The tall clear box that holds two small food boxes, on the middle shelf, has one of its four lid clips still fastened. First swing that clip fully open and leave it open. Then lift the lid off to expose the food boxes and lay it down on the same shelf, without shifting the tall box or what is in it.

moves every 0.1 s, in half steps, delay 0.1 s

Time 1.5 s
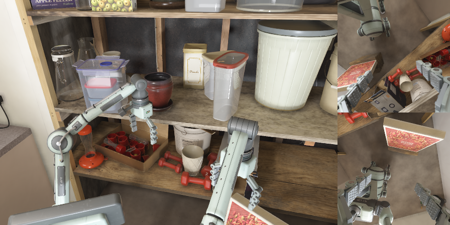C529 R544642377500600500569500428116e508621311 L470642455500600500431500572116e402621423

hold
R500496500 L500496500
R500486500e500486500 L500486500e500486500
R500474500e501472498 L500474500e498472499
R500462500e501462498 L500462500e500462500
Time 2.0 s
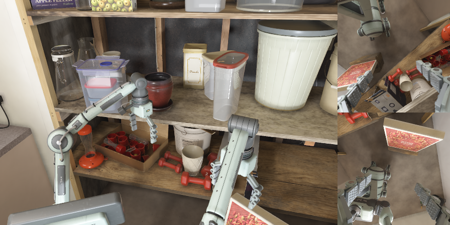C529 R544640377500600500569500428116e508620312 L470640455500600500431500572116e403620423

R500454500e499460504 L500454500e504460501
R500450500e498458506 L500450500e506458500
R500454500e497458505 L500454500e505456495
R500458500e498458501 L500458500e503458497
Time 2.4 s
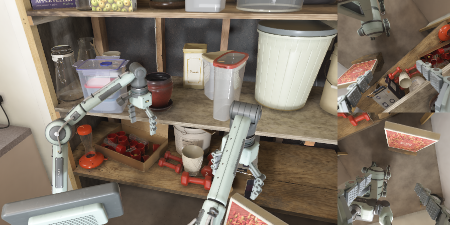C529 R544629377500600500569500428116e508611312 L470629455500600500431500572116e403611423

R500458500e498458501 L500460500e501458498
R500458500e498458499 L500460500e500458500
R500460500e501458498 L500458500e499458502
R500462500e505460497 L500460500e497460503
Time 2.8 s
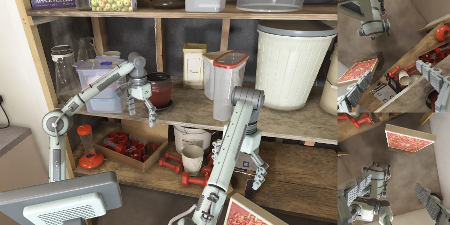C529 R544620377500600500569500428116e508602313 L470620455500600500431500572116e404602422

R500458500e498458499 L500460500e501458498
R500458500e498458501 L500458500e501458496
R500460500e501460498 L500458500e499460502
R500460500e502460499 L500460500e497460503
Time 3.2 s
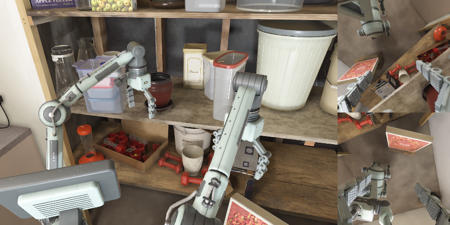C529 R544611377500600500569500428116e508593313 L470611455500600500431500572116e404593422

R500462500e503460497 L500462500e497460503
R500470500e504460493 L500470500e493460502
R500480500e502470492 L500482500e491470502
R500492500
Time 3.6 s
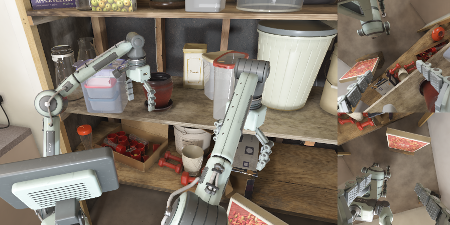C529 R544603377500600500569500428116e508582311 L470603455500600500431500572116e402582423

L500498500
hold
hold
hold
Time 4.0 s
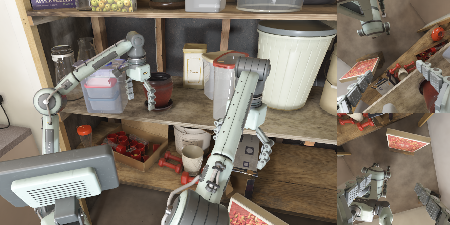C529 R544603377500600500569500428116e508582311 L470603455500600500431500572116e402582423

E496502
E476512
E445528
E413545
E393556
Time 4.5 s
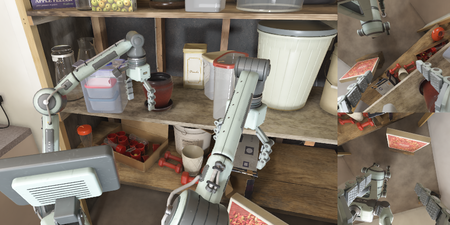C529 R544603377500600500569500428116e508582311 L470603455500600500431500572116e402582423

E390557
E407548
E440531
hold
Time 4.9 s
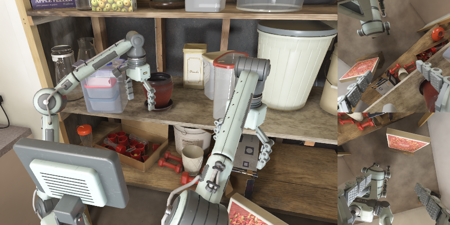C529 R544603377500600500569500428116e509582311 L470603455500600500431500572116e402582423

hold
hold
hold
hold
